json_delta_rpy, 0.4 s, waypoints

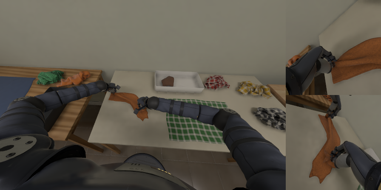R 476 99 848, 0 0 -100, 73 69 0, 0, tips 17 49 121, 24 58 126, 5 51 123, -13 50 122, -27 52 110. L 577 362 840, 0 0 -100, -99 -16 0, 0, tips 11 -50 120, 22 -57 126, 3 -60 126, -13 -52 122, -28 -54 109. Base. Head 12 52. Camera 124 16 1472, 60 13 -79, 21 -98 0

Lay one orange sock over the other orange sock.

{"right": {"position": {"x": -18.7, "y": 0.1, "z": -3.6}, "rotation": {"roll": 0.0, "pitch": 0.1, "yaw": 0.0}, "thumb": {"thumb_x": 3.6, "thumb_y": 25.8, "thumb_z": -16.2}, "index": {"index_x": -4.3, "index_y": -24.0, "index_z": -11.3}, "middle": {"middle_x": -0.4, "middle_y": -5.5, "middle_z": -3.0}, "ring": {"ring_x": 0.0, "ring_y": 0.4, "ring_z": 0.0}, "little": {"little_x": 0.1, "little_y": 0.0, "little_z": 0.0}}, "left": {"position": {"x": -13.5, "y": 7.3, "z": -5.7}, "thumb": {"thumb_x": 8.3, "thumb_y": -25.7, "thumb_z": -16.6}, "index": {"index_x": -2.1, "index_y": 21.7, "index_z": -10.2}, "middle": {"middle_x": 1.6, "middle_y": 13.5, "middle_z": -6.5}, "ring": {"ring_x": 0.0, "ring_y": -0.5, "ring_z": -0.1}, "little": {"little_x": 0.1, "little_y": 0.0, "little_z": 0.0}}, "base": {"forward": -0.2, "left": 0.0, "turn_left": 0.0}, "head": {"pan": -0.1, "tilt": 0.0}}
